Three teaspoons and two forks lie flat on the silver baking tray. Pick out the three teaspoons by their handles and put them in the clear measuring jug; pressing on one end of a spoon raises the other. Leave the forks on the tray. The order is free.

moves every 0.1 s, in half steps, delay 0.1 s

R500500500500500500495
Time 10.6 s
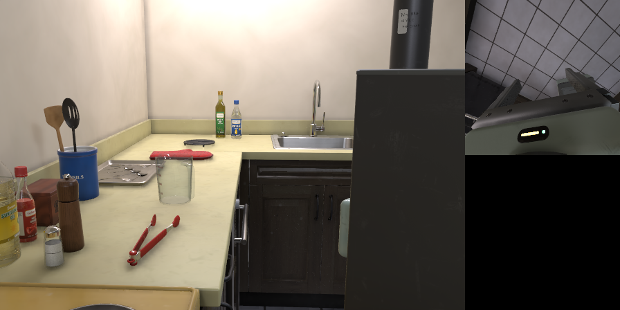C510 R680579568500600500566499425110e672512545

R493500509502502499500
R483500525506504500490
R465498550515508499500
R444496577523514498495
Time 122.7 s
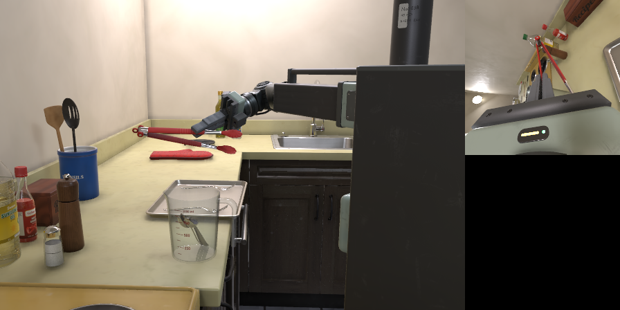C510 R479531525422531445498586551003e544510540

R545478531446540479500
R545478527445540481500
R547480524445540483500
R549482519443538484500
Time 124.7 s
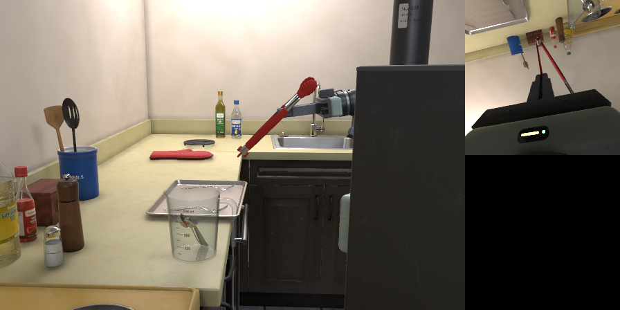C510 R531521527401515503497500400004e600510501

R500498500
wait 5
R500500500
R500508500e500510500
R500522500e500522500
R500534500e500536500
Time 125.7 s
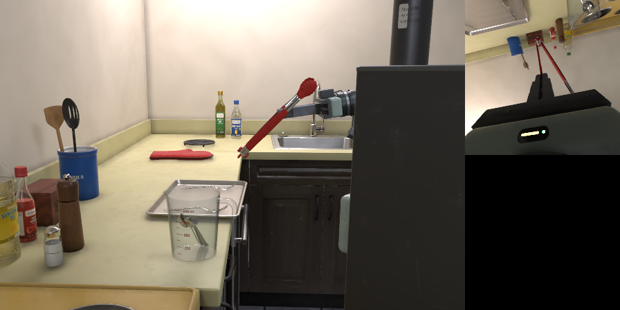C510 R531522527401516503497500400004e600512501

R500544500e500540500
R500552500e500544500
R500556500e500544500
R500552500e500544500
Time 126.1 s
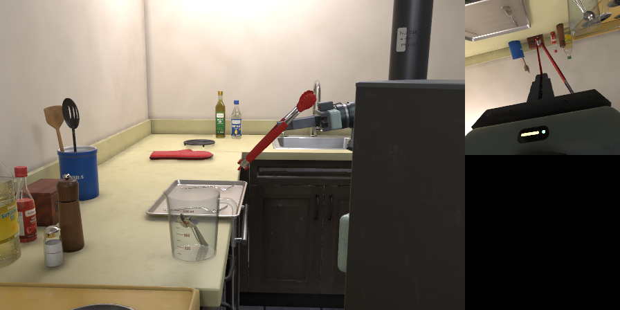C510 R531532527401517503497500400004e600522501

R500548500e500544500
R500548500e500544500
R502548499e500544500
R502546499e500544500
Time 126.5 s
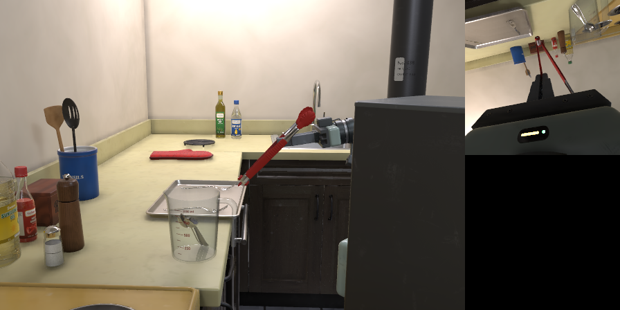C510 R531541527402517503497500400004e600529501

R500546500e500544500
R500548500e500544500
R500548500e500544500
R500548500e500544500
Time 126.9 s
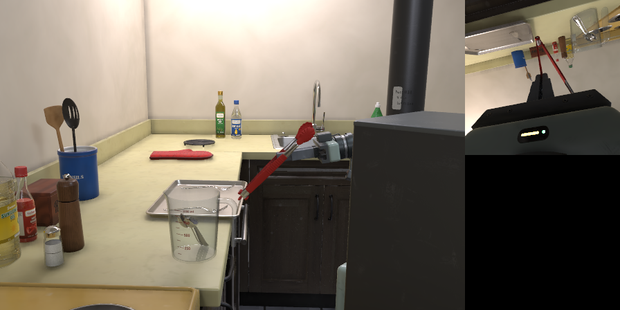C510 R531552527402517503497500400004e600542501

R500548500e500544500
R500546500e500544500
R500538500e502544499
R500528500e502536499
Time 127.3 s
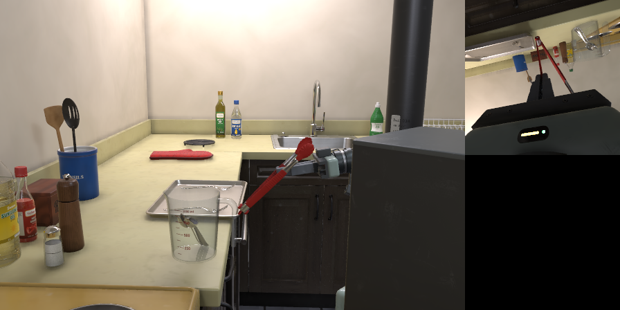C510 R531562527401517503497500400004e600552501

R500514500e502518499
hold
hold
hold
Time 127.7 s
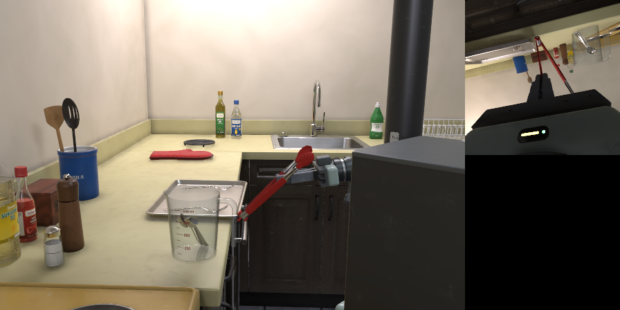C510 R531565527401516503497500400004e600554501

R496498501
R492498503
R489500506
R486500509
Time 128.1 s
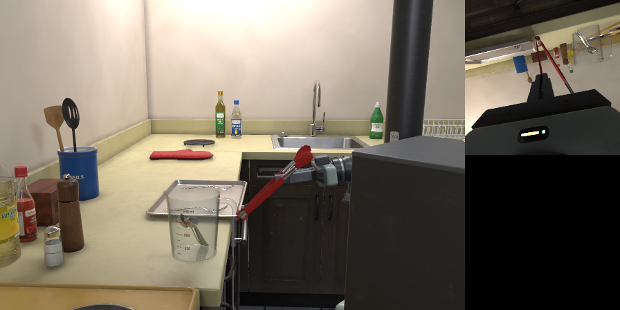C510 R530565528401516503497500400004e599554501

R486498513
R492498524501504502500
R497498535500508500500
R500500542500510500500
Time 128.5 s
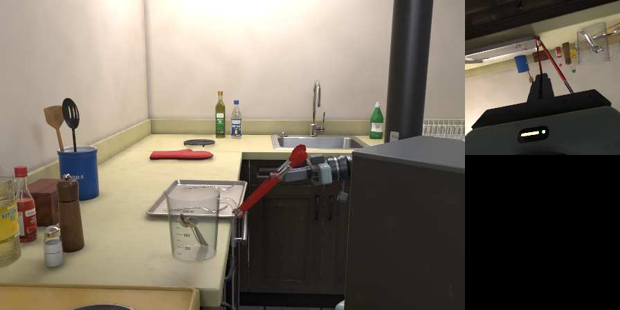C510 R528565532401516505495500400004e597554504

R503500550500512500500
R503500556500514500500
R500500553500514500500
R500500553502512499500
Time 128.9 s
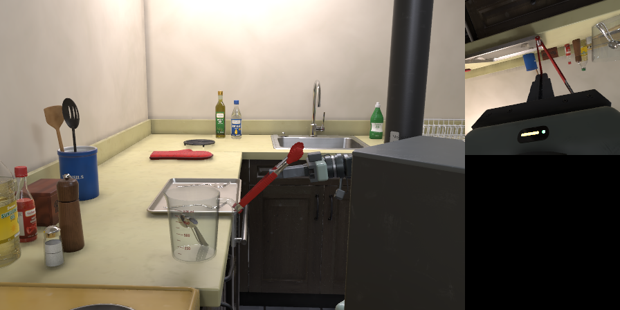C510 R528565543402516512487499401003e597554509

R500500553502512499500
R497500552500512500500
R494500549500510500500
R492500545500508500500
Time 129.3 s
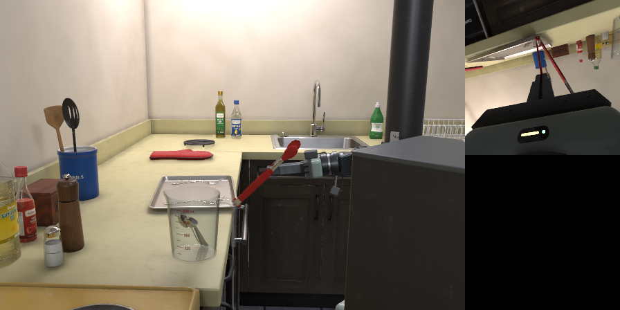C510 R527565555403516521479500402003e595554517

R492500539500508500500
R493500528502508499500
R495500517
R499500509
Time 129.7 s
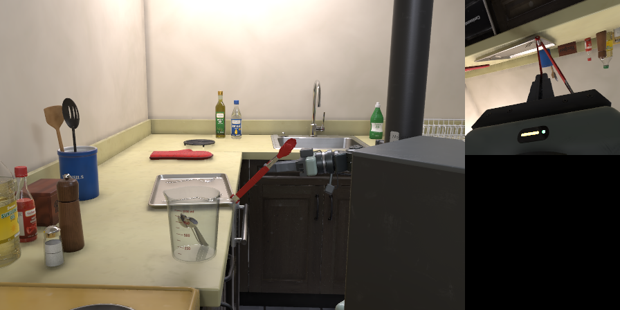C510 R526565561404516525475500403003e594554520

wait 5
R498502501
hold
hold
R497502503
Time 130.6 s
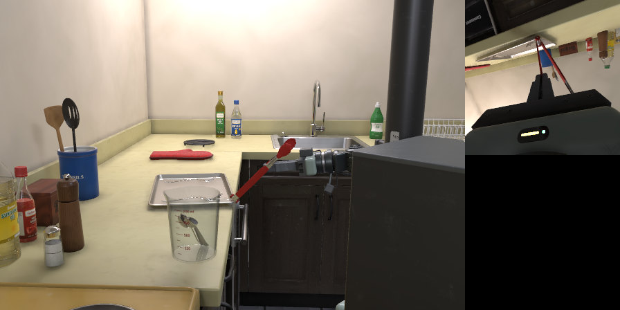C510 R526565562404516525475500403003e593554521

R496502508500502500500
R493502515500504500500
R490502525502508499500
R485502537502510499500
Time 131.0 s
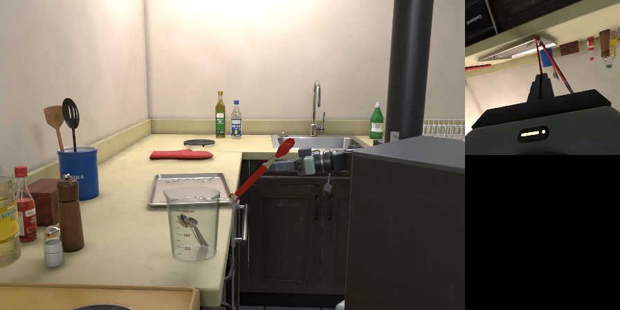C510 R524565565405516527473500404003e592554522

R480502545500510500500
R477502550500512500500
R475502549500512500500
R472502548500510500500
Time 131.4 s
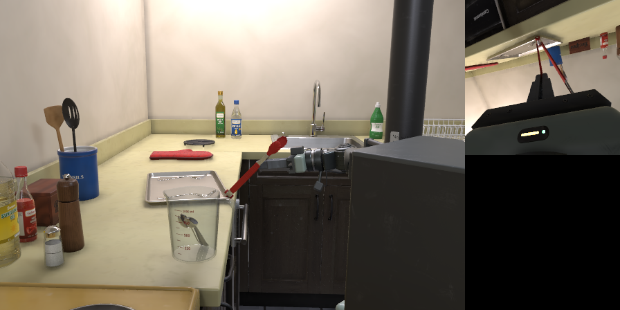C510 R520565573407515534466500406003e588554526

R472502546500510500500
R468502543502510499500
R465502540502510499500
R466502537500508500500
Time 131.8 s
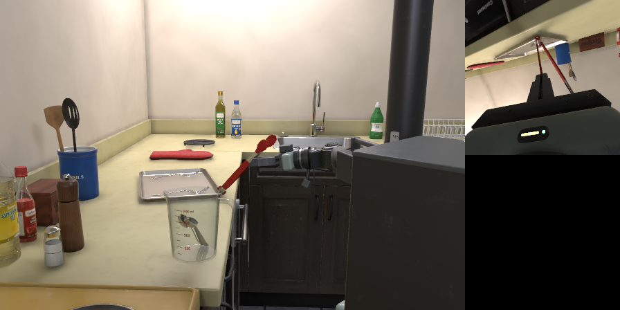C510 R514565583410516540460501408003e581554532

R470502530500506500500
R479502520500504500500
R487502511500504500500
R494502506
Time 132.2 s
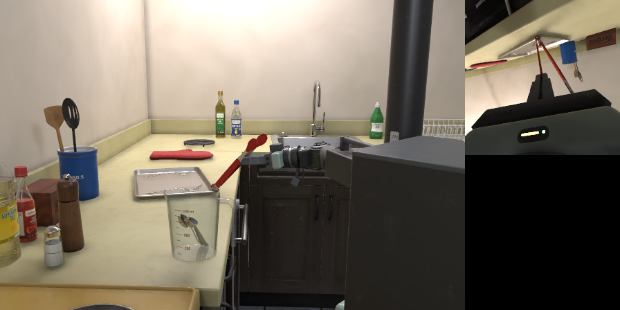C510 R508565588411515543456500410003e575554536

hold
hold
R496502501
R493502505
R486502509500502500500
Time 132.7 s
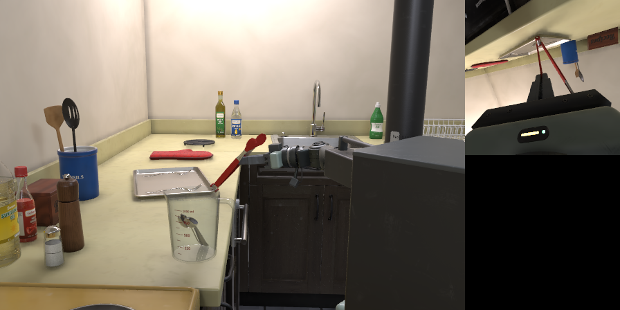C510 R507564589412516544456500410003e573554536

R478502516500504500500
R469502521500506500500
R461502527500508500500
R455502528500508500500
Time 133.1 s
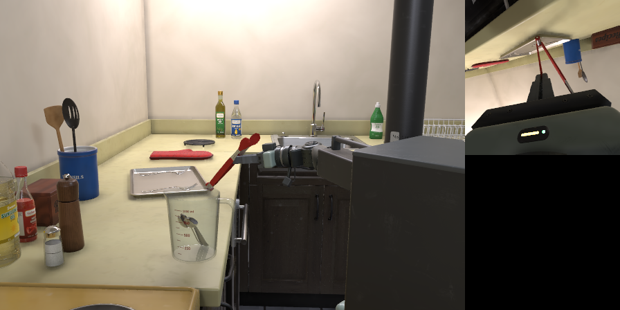C510 R501564593413515547452500412003e567554538

R452502527500508500500
R454502527500508500500
R452502525500506500500
R451502523500506500500
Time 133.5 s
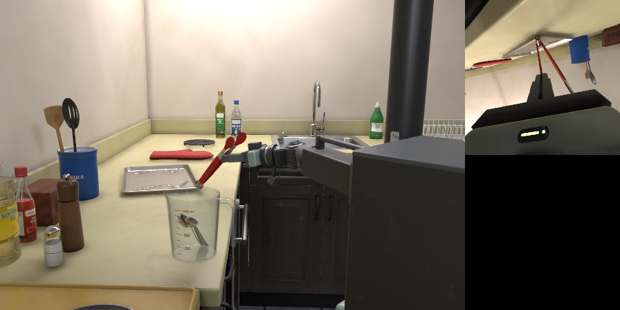C510 R492564598416515552448500415003e559554540

R452502521500506500500
R455502518500506500500
R461502516500506500500
R472502512
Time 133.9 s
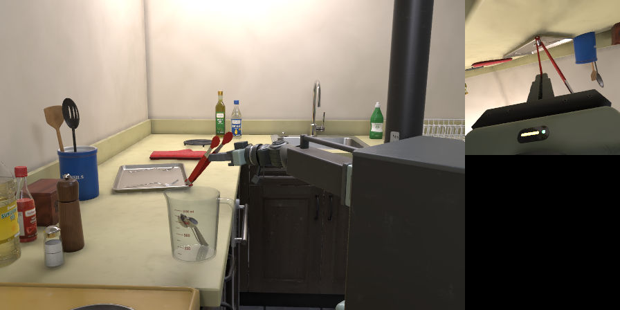C510 R481564603419515556443501418003e546554543

R484502508
hold
hold
hold
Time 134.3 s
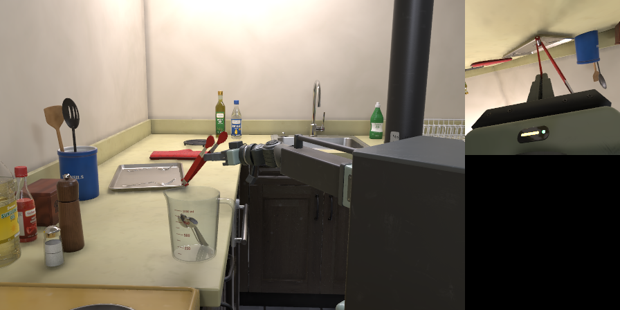C510 R480564604419515556443501418003e544554544

R496502501
R495502504500502500500
R488502508
R484504514500502500500
R476504521500504500500
R469504526500504500500
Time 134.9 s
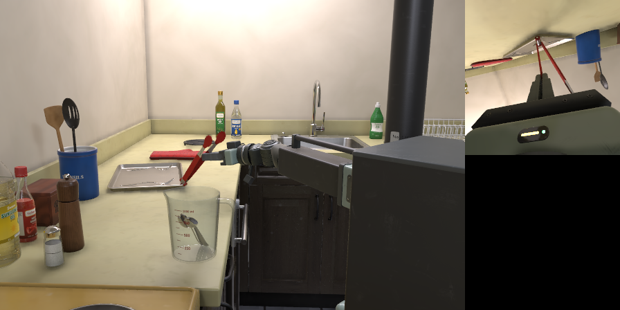C510 R477564606420515558442501419003e541554545

R462504526500504500500
R461504522500504500500
R458504519500504500500
R457504517
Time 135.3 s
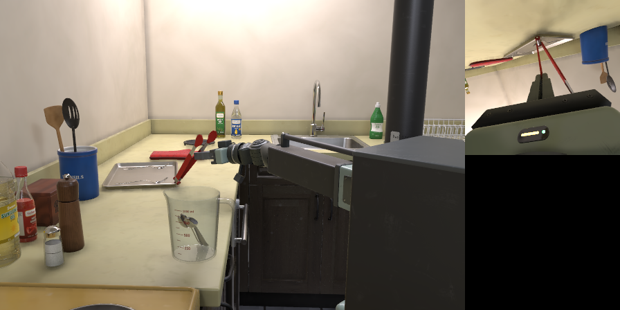C510 R469564611422515560439501421003e532554549

R457504515500502500500
R455504511498504501500
R455504510
R456504509500502500500
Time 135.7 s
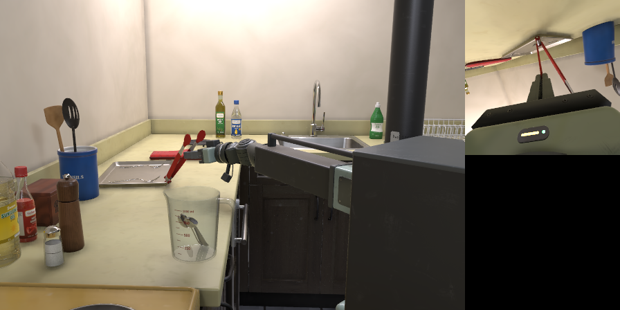C510 R460564613423515562437500422003e523554551

R460504506
R465504504500502500500
R476504504
R484504503
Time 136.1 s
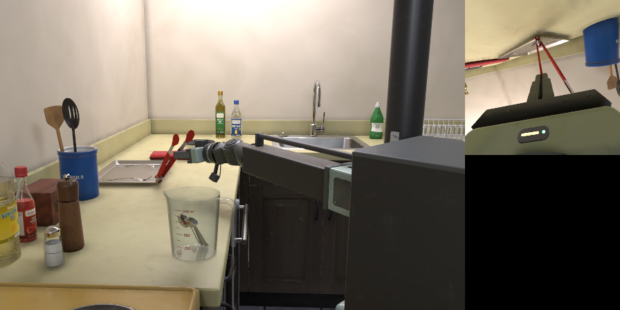C510 R453564614424515563436501423003e517554551

hold
hold
R498504501
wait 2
R492504503
R487504505
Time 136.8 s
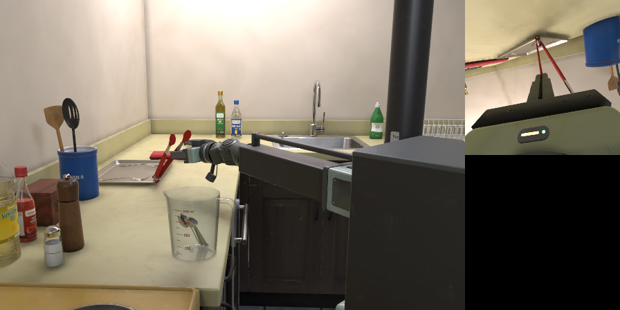C510 R451564615424515563436501423003e514554552

R481504507500498500500
R480504509
R480504509
R482504508
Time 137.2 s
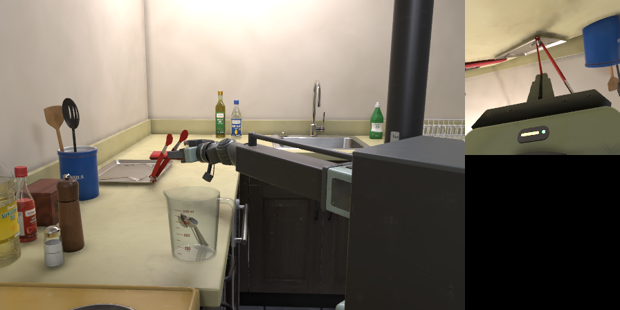C510 R448564616424515563437500423004e512554553

R487504507500498500500
R493504505
R502504499
R509504495
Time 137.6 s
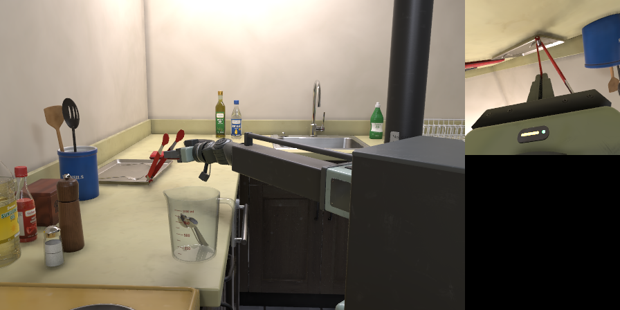C510 R445564617423515562437500422004e510554554

R519502487500502500500
R524500483
R522498484
R515498488
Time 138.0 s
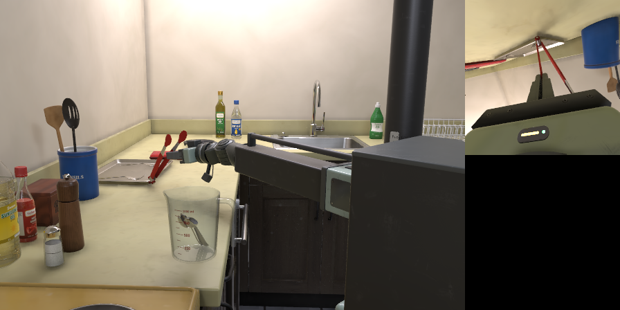C510 R448565614424516563437501423004e514554551

hold
R501500497
hold
hold
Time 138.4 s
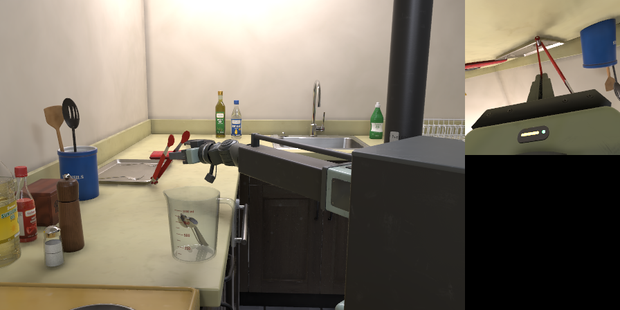C510 R450565613424516563437501423004e514554550

R500498500
R500492500
R500482500e501484502
R502470499e501470502
R502458499e503462501
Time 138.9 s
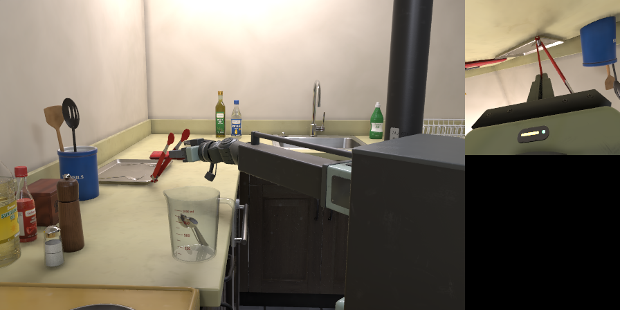C510 R450562613424516563437501423004e514553550

R500448500e501456502
R500440500e500456500
R500444500e502456499
R500450500497500499500e500456500
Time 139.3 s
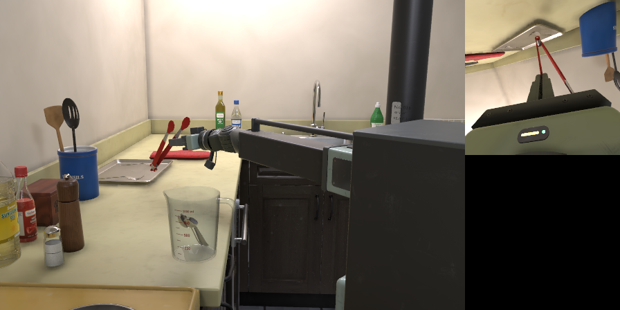C510 R450550613423514563437501423004e515541550

R500450500e500456500
R500450500e500456500
R500452500e500456500
R500450500e500456500
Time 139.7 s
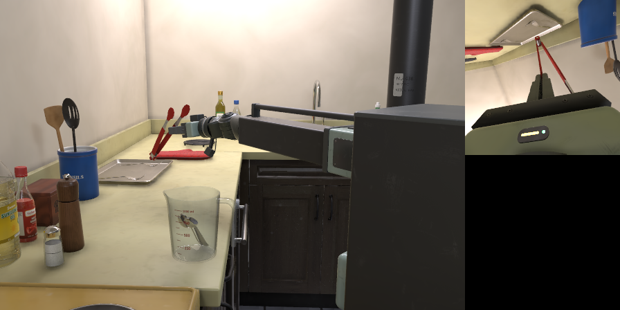C510 R450541613423514563437500423004e515531550

R502448499e502456499
R502448499e502456499
R500452500e500456500
R499452498e500456500
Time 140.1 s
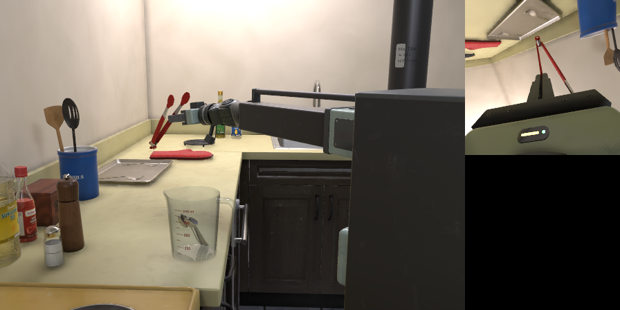C510 R450531613423514563437500423004e515521550

R499450498e500456500
R500454500e500456500
R500464500e499458503
R500478500e500472500
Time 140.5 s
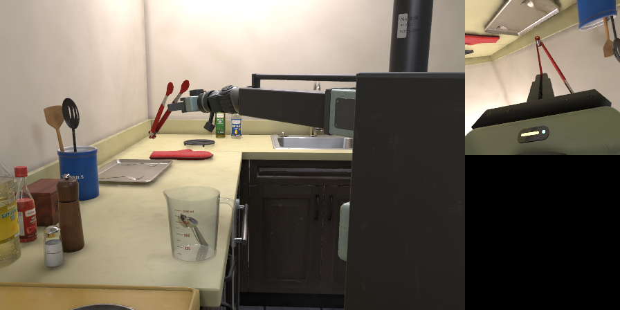C510 R450522613423515563437500423004e514511550

R500490500e500490500
hold
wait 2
R502500499502500499500
R508500493506496494500
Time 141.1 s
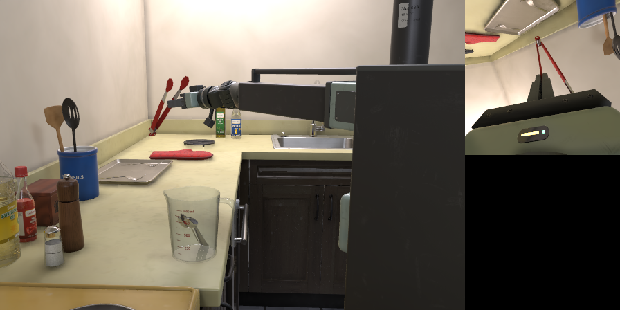C510 R450521613424516563437500423004e514510550

R515500482515490488500
R527498467530480477500
R535500454542472468500
R534502446549468466500
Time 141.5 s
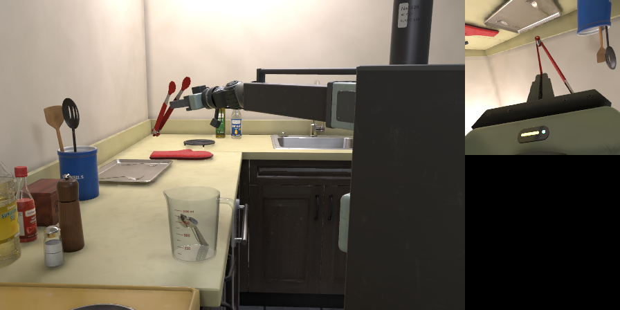C510 R454521608419516557447522418004e523510548

R528504440554466466500
R517504433555464468500
R509506429555460470500
R504508427556460472500
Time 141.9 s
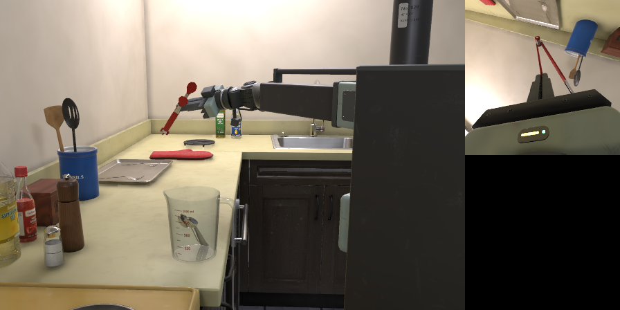C510 R459522596412517544473559424004e530510545

R505510424557460476500
R506510421556458478500
R509512423557456480500
R509512423558456484500
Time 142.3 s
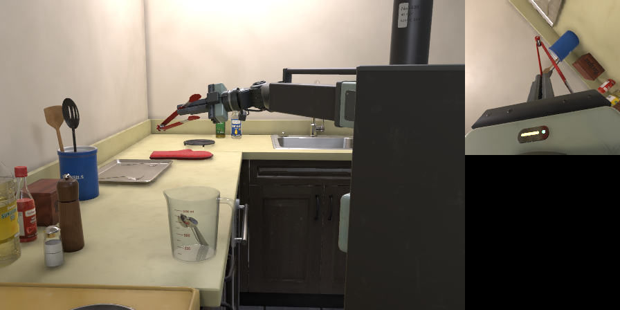C510 R461524578404520521510590458004e537510541

R511514422557456487500
R511514422557454488500
R512516424557454493500
R512516424557452495500
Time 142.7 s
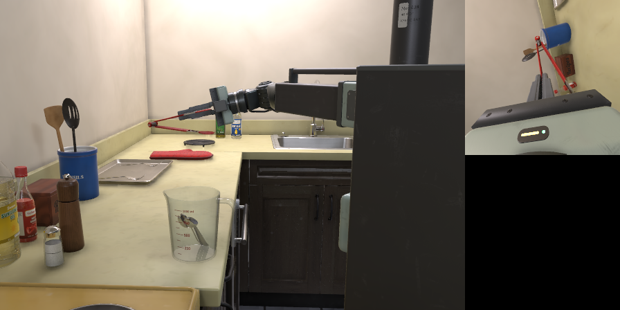C510 R463527561403524499524597506004e539510539

R512518424556450497500
R510518425553450500500
R506520421552448503500
R506520420551446506500
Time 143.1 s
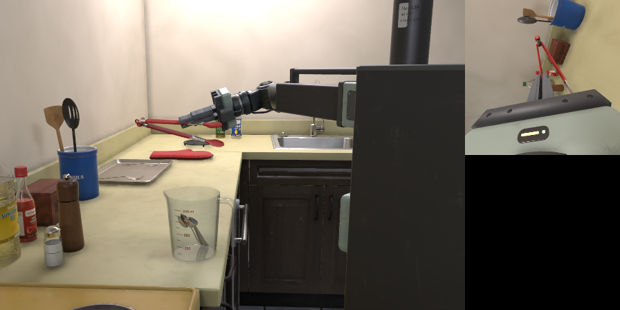C510 R465530547407529479517587546004e539510539

R504522420549444508500
R504522420548444511500
R503524423545442514500
R501526425543442515500
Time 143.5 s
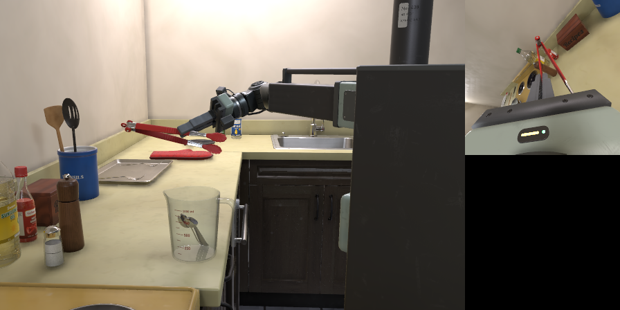C510 R467534529418536455486563576004e533510538

R503528429541442515500
R502528432540440518500
R500530439538440518500
R488536443538440518500
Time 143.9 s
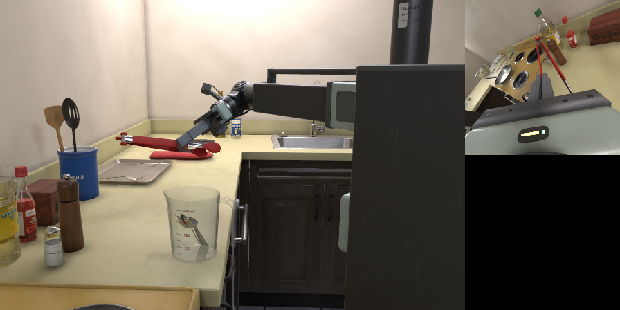C510 R467540512441545433440531574003e518510536

R478540444536440517500
R466540451532444514500
R458536459527452512500
R465526472520466508500
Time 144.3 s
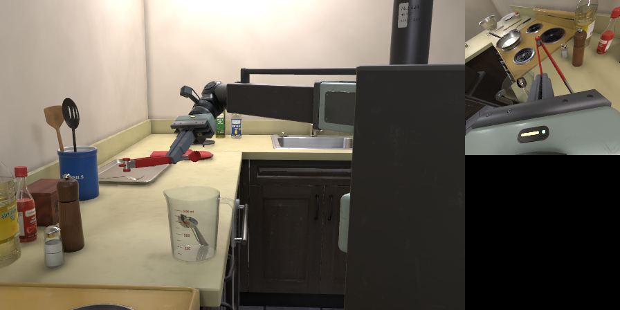C510 R463548502463556426413508549003e503510532

R478516485513480506500
R491506493
hold
R500498500500500500500
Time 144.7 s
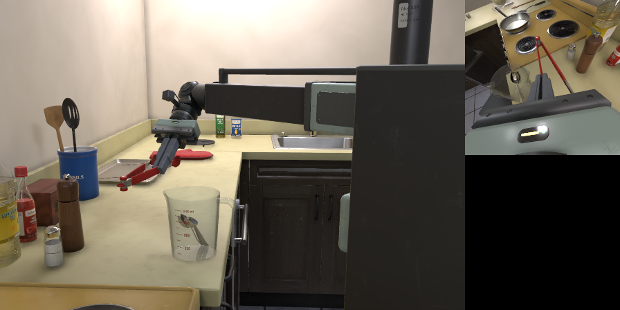C510 R457552498474562426406500533003e492510529

hold
hold
R502506499e501506502
R503516501e501518502
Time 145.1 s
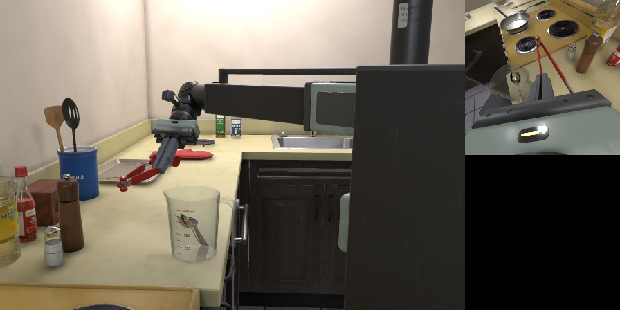C510 R457552497474562426406500533004e491510529

R501530502e501530502
R500540500e498540501
R500552500e499544496
R500556500e498544494
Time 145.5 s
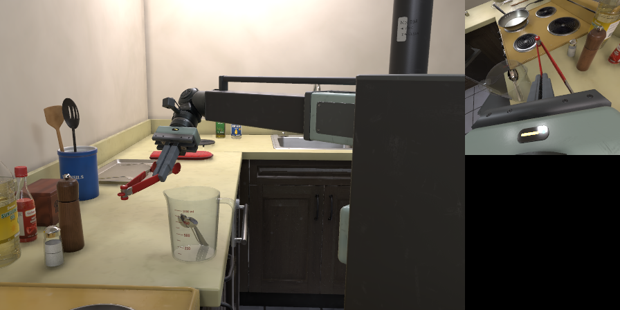C510 R457559497474562426406500533004e491518528

R500554500e499544496
R500548500e499544498
R500548500e500544500
R500548500e500544500
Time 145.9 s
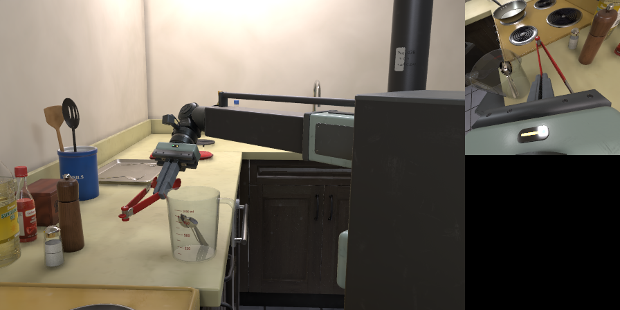C510 R457570498474564427406500533004e491528528

R500550500e500544500
R500550500e500544500
R500548500e500544500
R500548500e500544500
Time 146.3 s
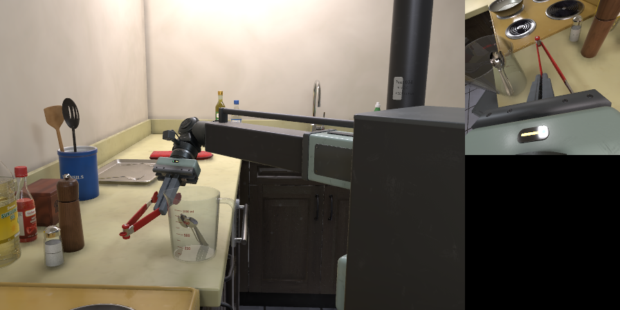C510 R457579498474564427406500533004e491536528

R500548500e500544500
R500546500e501544502
R500540500e501544504
R503530501e502538506
